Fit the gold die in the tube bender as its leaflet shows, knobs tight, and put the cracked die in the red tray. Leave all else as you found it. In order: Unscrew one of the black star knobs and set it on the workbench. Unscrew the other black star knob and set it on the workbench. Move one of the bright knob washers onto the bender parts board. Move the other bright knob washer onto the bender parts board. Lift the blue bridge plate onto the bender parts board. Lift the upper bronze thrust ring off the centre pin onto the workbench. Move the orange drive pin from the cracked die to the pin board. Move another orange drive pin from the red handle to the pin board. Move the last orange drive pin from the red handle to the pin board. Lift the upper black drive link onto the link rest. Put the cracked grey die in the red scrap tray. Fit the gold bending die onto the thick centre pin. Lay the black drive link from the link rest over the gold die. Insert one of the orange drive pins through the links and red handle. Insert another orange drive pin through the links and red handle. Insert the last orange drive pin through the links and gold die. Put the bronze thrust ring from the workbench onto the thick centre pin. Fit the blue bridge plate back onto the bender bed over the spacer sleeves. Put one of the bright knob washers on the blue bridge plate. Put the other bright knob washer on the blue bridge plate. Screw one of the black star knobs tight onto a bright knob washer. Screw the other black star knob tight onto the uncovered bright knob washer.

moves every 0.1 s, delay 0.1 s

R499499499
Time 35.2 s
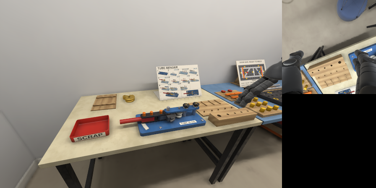C527 R631561347500600500403500526152t500408677i515590678m485590678e652462239

hold
hold
R498498499
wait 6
R499496500
R499491500e502494501
R498484499e502486501
R498477499e502480501
R498472499e500478500
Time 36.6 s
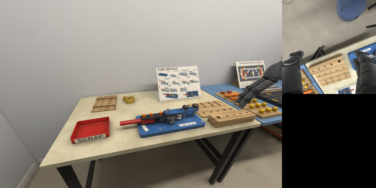C527 R631561347500600500403500526152t500408677i515590678m485590678e652463238

R499472499e500478500
R499474499e501479501
R499477499e502480502
R499477500e502480502
R499477500e502480501
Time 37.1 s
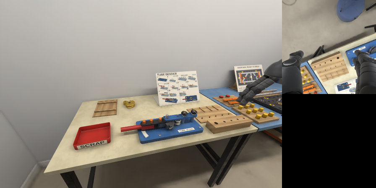C527 R631560347500600500403500526152t500408677i515590678m485590678e651463238

R498477499e502480501
R498476499e502480501
R498477499e502481501
R499482499e504483502
R499490499e505489502
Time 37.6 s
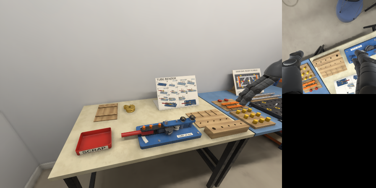C527 R631560347500600500403500526152t500408677i515590678m485590678e651463238

hold
hold
hold
hold
hold
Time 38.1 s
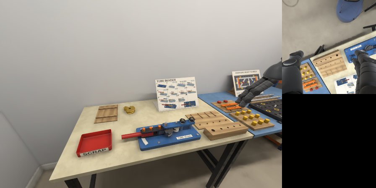C527 R631562347500600500403500526152t500408677i515590678m485590678e652463239

R490495507500499500500t500508500i500492500m500492500
R482494517t500512500i500488500m500488500
R471500529500498499500t500511500i500489500m500489500
R463508537500497500500t500509499i500490499m500490499
R459517541501496500500t500507499i500489499m500489499
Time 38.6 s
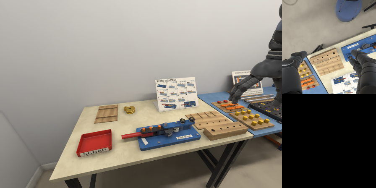C527 R623562356500600499403500524135t500420677i515578679m485578679e647460246

R460521541501496500500t500506500i500489500m500489500e490510548
R464523537501496500500t500506500i500488500m500488500e500521548
R467525533501497501500t500507500i500488500m500488500e509533548
R470526530501497501500t500508500i500488500m500488500e514540547
R472527527t500508500i500488500m500488500e514543545
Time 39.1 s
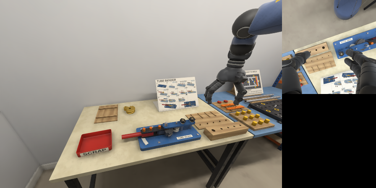C527 R604574376500600499401500517106t500431677i515560678m485560678e643466271

R474527526501498500500t500509500i500488500m500488500e514546544
R476528522501498500500t500509500i500488500m500488500e513548541
R479529519501498500500t500509500i500488500m500488500e511548537
R481531517501498500500t500510500i500488500m500488500e511551535
R482537517t500510500i500488500m500488500e510556535
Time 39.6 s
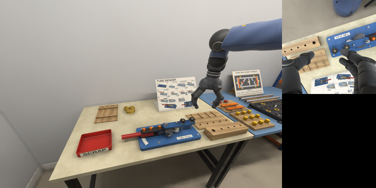C527 R592590388500600500401500513076t500444677i515542678m485542678e648489294

R483545515501498501500t500511500i500489500m500489500e509557532
R487546511t500512500i500495500m500495500e508550524
R493538506t500512500i500496500m500496500e506538516
R496527501t500512500e504524509
R497518499t500501500i500498500m500498500e502512504
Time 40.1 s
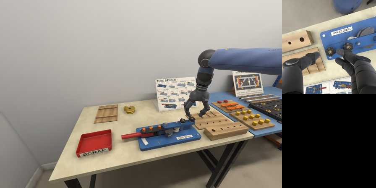C527 R586611394500600500401500511047t500461677i515531678m485531678e651513308

R499513498t500507498i500492498m500492498e501505501
R499511499t500505500i500499500m500499500e501504501
R499507499t500510498i500495499m500495499e501503501
R499503499t500516495i500490497m500490497
Rt500500501i500503501m500503501
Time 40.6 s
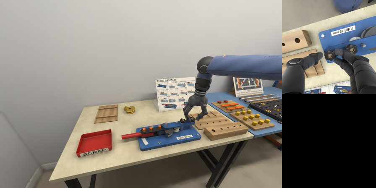C527 R586618394499600500401499511032t500472675i515526677m485526677e652516309

Rt500495502
Rt500493503i500506502m500506502
Rt500497501m500503501
Ri500501500m500501500
Ri500499499m500499499
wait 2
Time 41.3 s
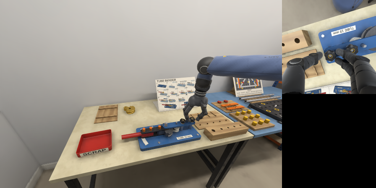C527 R586618394499600501401499511038t500469677i515529678m485530678e652516309

R499499499500497500500t500506500i500495500m500495500
R499499500500495500500i500496500
R499499500500496500500t500506499i500496500
Rt500501499i500499500m500499500
Rt500507497i500495498m500495498
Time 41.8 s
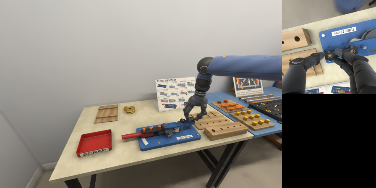C527 R586618394499600500400499506029t500474677i515526678m485526678e652516309

Rt500516494i500488496m500488496
Rt500523491i500482494m500481494
Rm500482494
Ri500482494m500482494
Rm500482494
hold
R498497498
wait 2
R498496498t500513496i500489497m500489497
R498495498t500502500i500498500m500498500
Rt500499500i500501500m500501500
R497494499t500498500i500502500m500502500e500504502
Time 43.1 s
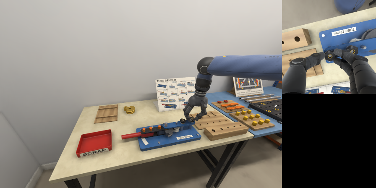C527 R586618394499600501400499507026t500476676i515525678m485525678e652516308

R497486499t500498499i500503499m500503499e500502501
R498477499e499495498
R501464496501500500500t500497500m500501500e496474489
R504453492502500501500i500501500e497458477
R509443483505500503500t500497501i500501501e511463463
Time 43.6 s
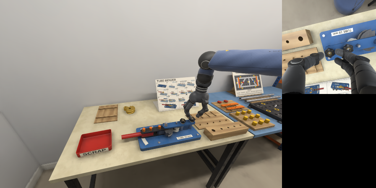C527 R586609393499600501400499506032t500473676i515528677m485529677e651511306

R515441474507500504500e527479451
R521446465509500506500e539493440
R524452461510500507500t500499500m500501500e543503433
R525459459511500507500e544512430
R524464459511500507500e541519430
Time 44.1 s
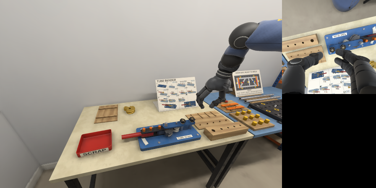C527 R595582380491598515401490506036t500470677i515529678m485529678e666500278

R523469459511500507500e538525429
R523473459511500507500e534530429
R524475459511500507500e531535429
R524478459511500507500e527541431
R523481460511500507500
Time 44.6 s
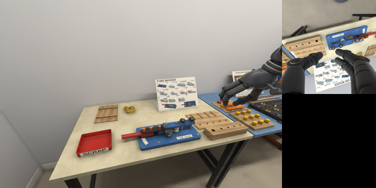C527 R608566360479591536403477502037t500470677i515529678m485529678e684512241

R523484460511500506500
R523487461511500506500
R522489461511500506500
R520494465510500505500
R515500473508500504500
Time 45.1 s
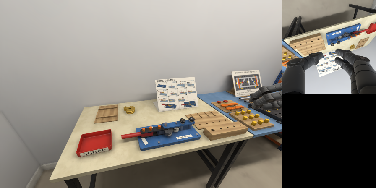C527 R621558340469578554406466497037t500470677i515529678m485529678e693537207

R508503484505499502500
R502502493
R499500498
hold
hold
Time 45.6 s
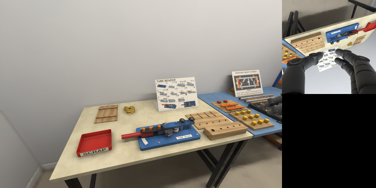C527 R625559332466573560407463493037t500470677i515529678m485529678e693550195

hold
hold
hold
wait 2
R499499499500501500500
R500499499
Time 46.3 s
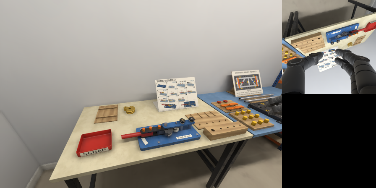C527 R626559332466573560407463493037t500470677i515529678m485529678e693549195

R500500499500500501500
R501500499500500501500
R501500498
R501500498499501500500
R501500498
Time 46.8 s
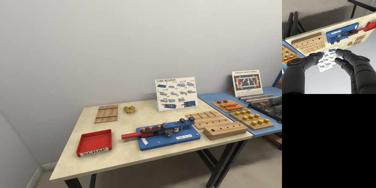C527 R627559332466572560408462494037t500470677i515529678m485529678e693551194

R501500499500501501500
R501500498500501501500
R502501498500501501500
R502501498500501501500
R502501498499501501500
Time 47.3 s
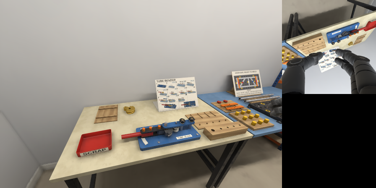C527 R628560331466572560408460496037t500470677i515529678m485529678e693552193

R503501498499501501500
R503502498500501501500
R503502498500502501500
R503502498500502501500
R503502498499501502500
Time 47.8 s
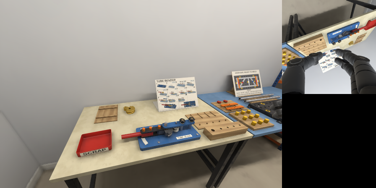C527 R630562331466572560409458498037t500470677i515529678m485529678e693554192

R503503498499501502500
R503503498
R503504498500501501500
R503504498499502502500
R503504498499502502500
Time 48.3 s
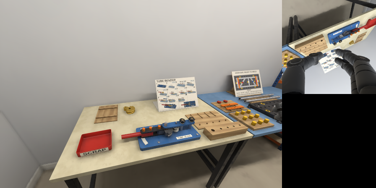C527 R633564330465572560410456500037t500470677i515529678m485529678e693557190

R503504498499501502500
R503505498500501502500
R503505498500502503500e500514494
R503505498499502503500
R503505499499501503500
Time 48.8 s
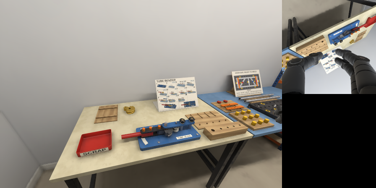C527 R635567330463571560413452504037t500470677i515529678m485529678e692560188

R502506499499501502500
R502506499499501502500
R501506499499501503500
R501507500500501503500
R501507501500501503500
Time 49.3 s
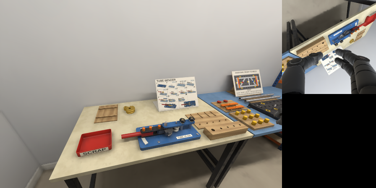C527 R637570329461570559415447506037t500470677i515529678m485529678e692563186

R500507501499501503500
R500507501499501503500
R499507501499501503500
R499508501499500504500
R498508502499500504500
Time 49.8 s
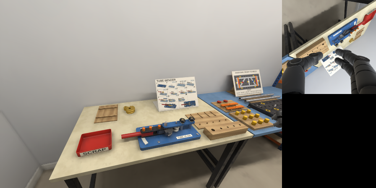C527 R638575330458569559419442509037t500470677i515529678m485529678e691566184

R497508502499500503500
R496508503499500503500
R495508504500500504500e500518504
R495508504500500504500e502554529
R493510505499499504500e501560530
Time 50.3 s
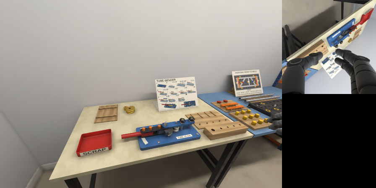C527 R637580332453567558422438510037t500470677i515529678m485529678e691568184

R490515508499499505500e501560533
R486516513498498506500e502555538
R481520516498497507500e502554541
R478520519498496507500e502550543
R475519521497495507500e501547542
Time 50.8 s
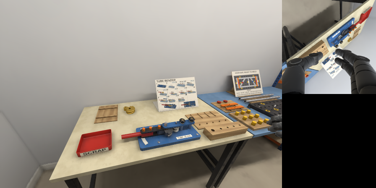C527 R638583332452565558425435511037t500470677i515529678m485529678e691578187

R473519522497495507500e501542543
R472519522497495507500e501537543
R471518522497495507500e500535540
R473514521497495506500e500528538
R475512518498495505500e499524532
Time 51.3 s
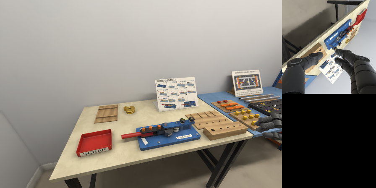C527 R631589337445563554430430510037t500470677i515529678m485529678e692589197

R478510515498496504500e499518525
R482506511499497503500e499511518
R484504509499497502500e499509516
R483505510499497502500e499507517
R482505511498497502500e499507517
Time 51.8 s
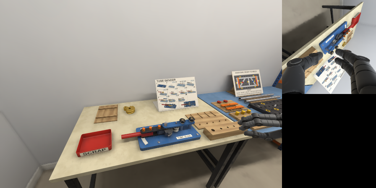C527 R621594344437561548434425508037t500470677i515529678m485529678e691596211

R482505511498497502500e499505517
R482504510499497501500e499504517
R481503510499497501500e499502518
R480503510498496501500e499502519
R479502510498496501500e499500520
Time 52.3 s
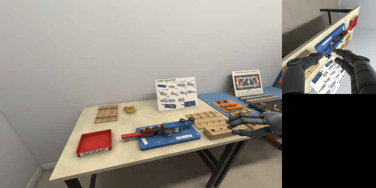C527 R612598350432560542436424507037t500470677i515529678m485529678e691599222

R479503510498496500500e499500519
R479502509498496500500e499498519
R479502509498496500500e499497519
R479502509498496500500e499495519
R479501509498496499500e499495519
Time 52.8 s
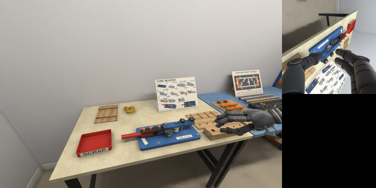C527 R602600355429561534436423505037t500470677i515529678m485529678e690599235

R479501509498496499500e499493520
R479501508498496498500e499492520
R480501507498496498500e499490518
R480500507499496498500e498490519
R480500507498496498500e498490519
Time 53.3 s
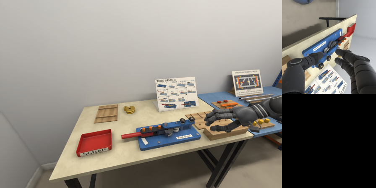C527 R591601360428564527434425503037t500470677i515529678m485529678e689594247

R481501506498496498500e498488519
R482501506498497497500e498487518
R482500506498497497500e497486520
R482501505498497496500e497486519
R483501505498496496500e497484518
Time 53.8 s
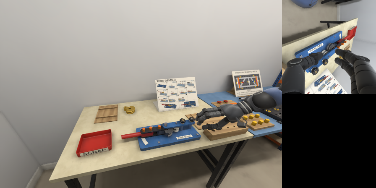C527 R582602363429568519431428501037t500470677i515529678m485529678e688588258

R485500504498496496500e497484516
R486500504498497496500e497483515
R486501504498497496500e496483517
R487501503498497495500e496482515
R489500503498498495500e496480516
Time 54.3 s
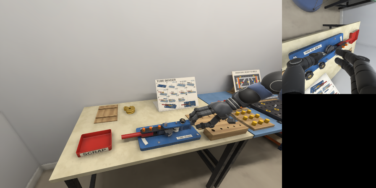C527 R575604366433573512426432499037t500470677i515529678m485529678e685579269

R489500503498498495500e496479513
R490500503499498495500e496480514
R492500502499498494500e495481512
R493500502498498494500e495479512
R494501502498498494500e496478513
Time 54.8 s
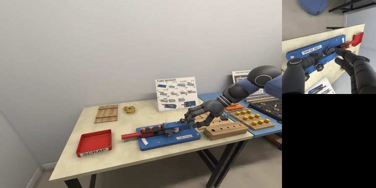C527 R570605367440579507420439498037t500470677i515529678m485529678e683568277

R495500502499499494500e496479510
R496498502499499494500e495475509
R497501502498499494500e496478509
R498500502498499494500e495479509
R500500502499499494500e496479506
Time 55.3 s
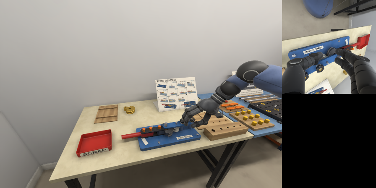C527 R569606369448585503415448498037t500470677i515529678m485529678e680555283

R500499502499500494500e495478506
R501498501499500494500e494478506
R502498501499500494500e494478505
R503498501499500494500e494478504
R504498501499500494500e494477503
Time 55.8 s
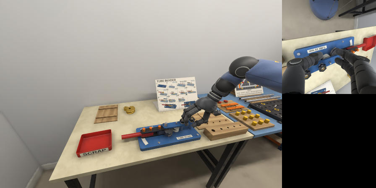C527 R570607370457590501410457498037t500470677i515529678m485529678e676543287

R505498501499500494500e494479503
R506498501499501494500e494481503
R506497501499501494500e493479503
R506496501500501494500e493479502
R507496501500501494500e494481501
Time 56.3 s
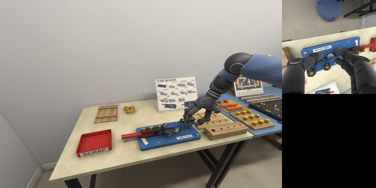C527 R573606371466594499406466500037t500470677i515529678m485529678e673531289

R508497501500501494500e494483501
R508496501499501494500e495483500
R508496500499501495500e493481500
R508495500500501495500e494482499
R509495500500501495500e494483499
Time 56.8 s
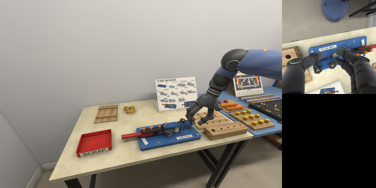C527 R578605371475597499403475502037t500470677i515529678m485529678e669521289

R509495500500501495500e494484499
R509495500500502495500e494485499
R509495500500502495500e494485499
R508494500500501495500e494486499
R508495499500501496500e494487499
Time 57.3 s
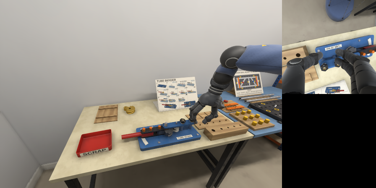C527 R584603372483599499401484504037t500470677i515529678m485529678e666512288

R508494500500502496500e495487498
R509494499500502496500e495488498
R508494499500501496500e495489498
R508495499500501497500e496491498
R507495500500502497500e496491498
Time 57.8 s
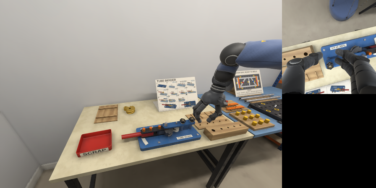C527 R589601372490600500401490507037t500470677i515529678m485529678e663504286

R507495500500502497500e496491499
R506495499500501497500e496492499
R506494499500501497500e497492498
R505495499500501497500e497494499
R505495499e497495499
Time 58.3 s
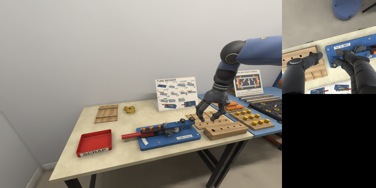C527 R594599372495600500401495509037t500470677i515529678m485529678e661499285

R505496499500501498500e498496498
R504496499500501498500e498496499
R503496499500501498500e498497500
R502497499e499497499
R502497499500500499500
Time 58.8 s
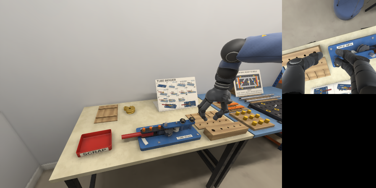C527 R597598372498600499401498511037t500470677i515529678m485529678e660495284

R501497499500500499500
R500497499
hold
R499498499
hold
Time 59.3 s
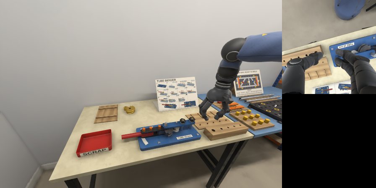C527 R598597372499600499401499511037t500470677i515529678m485529678e659494284

hold
R495493507e490489504
R490489517e478477509
R482496531501500499500e468478522
R478509540e469494535
R479523541e475510541
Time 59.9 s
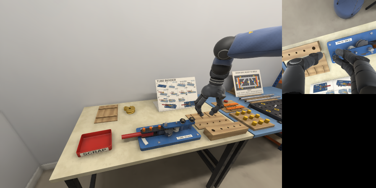C527 R593596382500600500401500511037t500470677i515529678m485529678e651487288

R483532535e483519538
R489534522e491521528
R494530510
R497522502
R498516499
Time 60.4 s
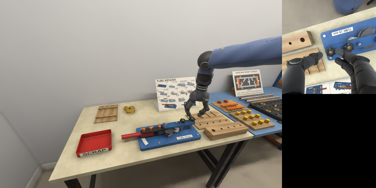C527 R587612394500600499401500511037t500470677i515529678m485529678e642493304

R499513499
R499512500
R499507500
hold
hold
